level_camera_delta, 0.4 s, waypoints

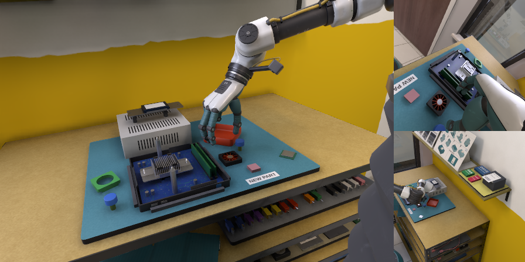R 51 278 569, 1 100 0, -85 1 -52, 64, tips 15 7 124, 24 87 125, 6 87 125, -10 40 66, -21 39 59. Base. Camera 356, -3 42 91, 100 7 0

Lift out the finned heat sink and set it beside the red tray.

R459495477501557501501t500500500i500500500m500500500r500500500l500500500 B500500500
